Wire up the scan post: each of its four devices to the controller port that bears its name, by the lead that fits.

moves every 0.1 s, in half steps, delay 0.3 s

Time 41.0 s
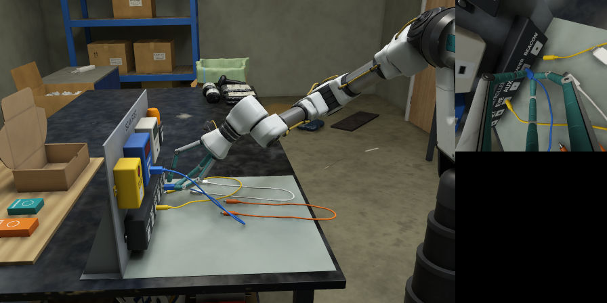C521 R461619501428569499569572503016t500482699i508509701m493510701e581573561

R456478498
R466480498
R493494500
R521512502
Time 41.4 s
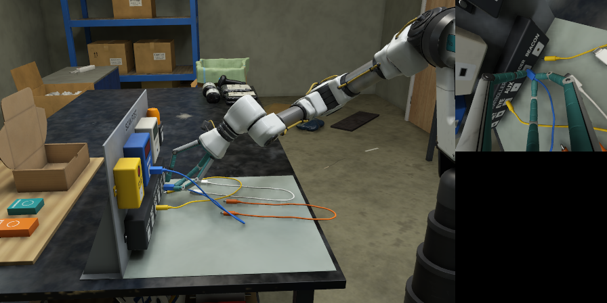C521 R459618501428570499570572503023t500482699i509516701m493516701e580573560

R527514503
Ri488494496m515493495
Ri489500497m514500496
hold
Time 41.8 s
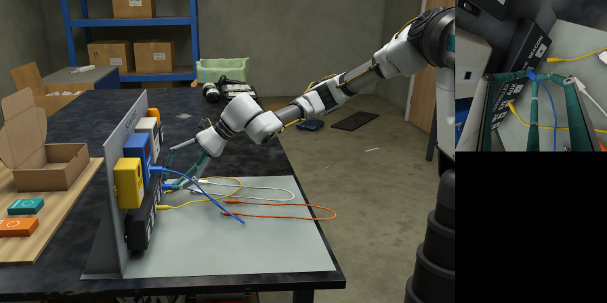C521 R459618501429570499570571503020t500482699i508513701m492513701e579572560

hold
Ri504502500m493498497
Ri505502500m488497496
Ri507503499m483497496
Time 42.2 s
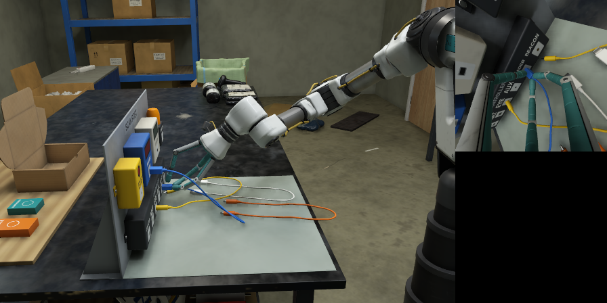C521 R460618501427569499569573503013t500482699i507507700m493508701e581573561

Ri504500499m494499499
Ri500498500m504501502
Rm509502502
Ri498498500m507501502
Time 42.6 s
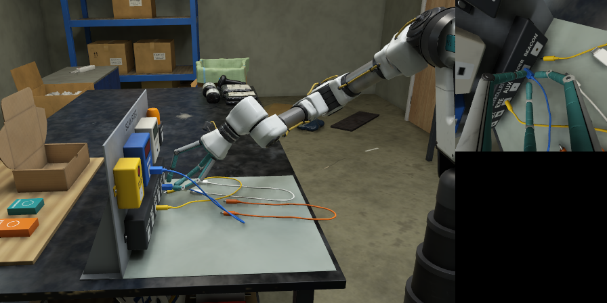C521 R460619501427569500569573503024t500482699i512509700m479504697e582573561

hold
hold
Rm501500500
hold
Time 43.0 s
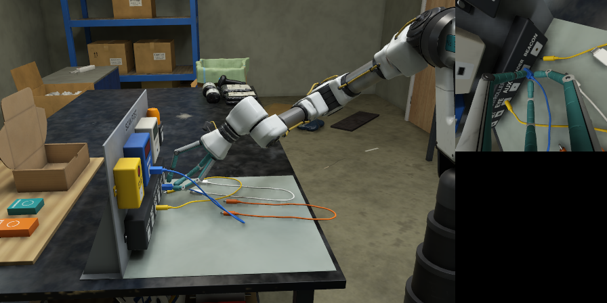C521 R460619501428569500569572503018t500482699i512507700m487506699e582573561

hold
R520476500500494500500
R538458507500488500500
R542458534502474499500
R535474561500464497500
R522490581499456496500
R517498587498454497500
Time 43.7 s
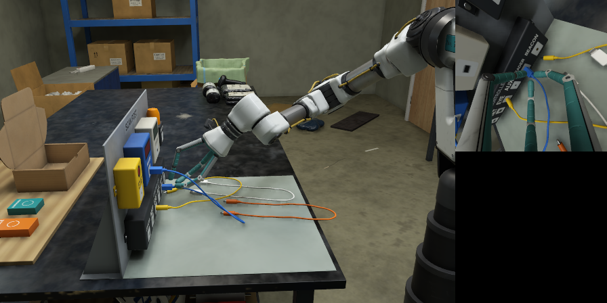C521 R463616501428569497569572505017t500482699i511507700m488506700e583571564

R512504591498454497500
R508508586499456498500
R498524561499464498500
R490540527499474498500
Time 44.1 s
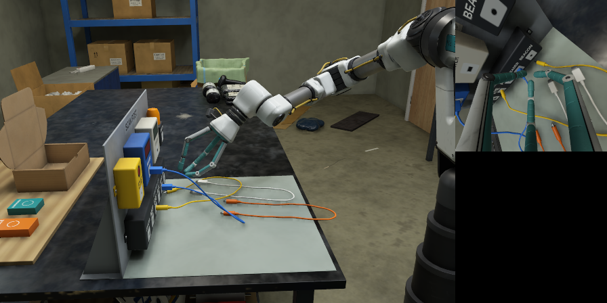C521 R468614512432570480567571521017t500482699i511507700m488506700e594557577

R490536503500484500500
hold
R500504497
hold
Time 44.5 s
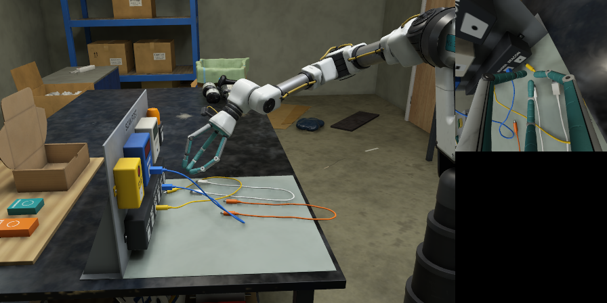C521 R469618523439571465561571535017t500482699i511507700m488506700e597548582

hold
R490508490
R477520482500498500500e467500485
R465530473e453498480
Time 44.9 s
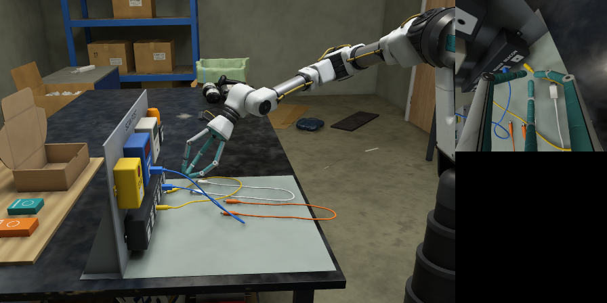C521 R468620523440571463560571537017t500482699i511507700m488506700e596548581

R463534473500498500500e449496478
R469532475
R479528481
R489522488
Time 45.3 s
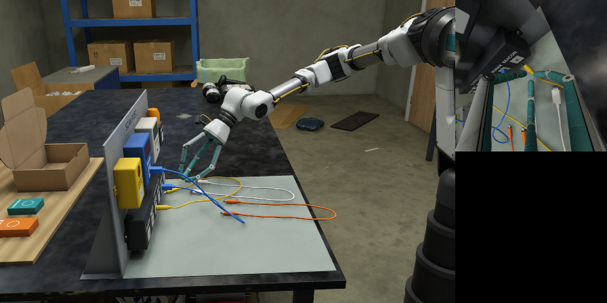C521 R464624521440571462560571538017t500482699i511507700m488506700e591549579

R496516495
R500508497
Rm501502500
Ri502504501m501504501
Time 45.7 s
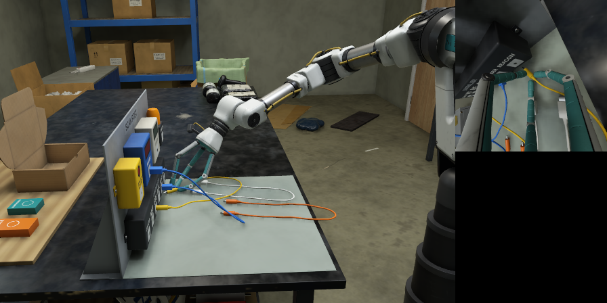C521 R459629518440571462560571538017t500482699i511507700m488506700e585550576

Ri503506502m500506502
Ri504508502m500508502
R503504498i490499499m512500498
R503506498500500497500i484496497m517496496
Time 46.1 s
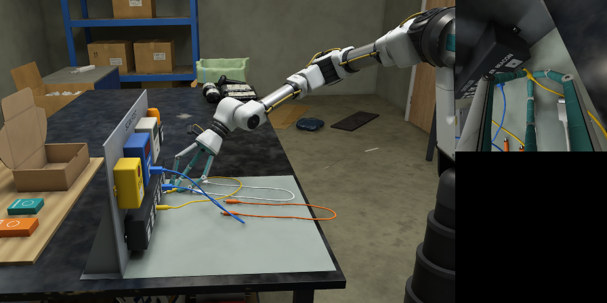C521 R459630518440570462559571538014t500482699i510504699m489504699e585551576

Ri485496497m515496497
Ri488501497m511500498
Ri489503497m511502497
Rm511503497
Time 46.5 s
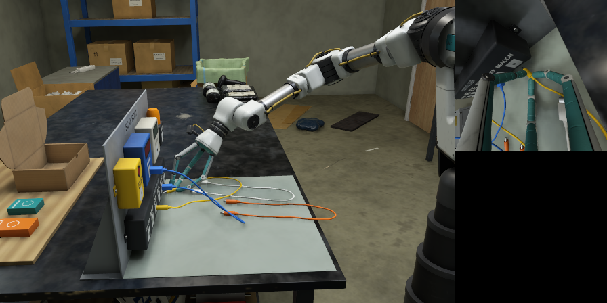C521 R459630518440571462559571538010t500482699i509503699m493504699e585551575

R503502498
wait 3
R522496499
R539486499
R545454494
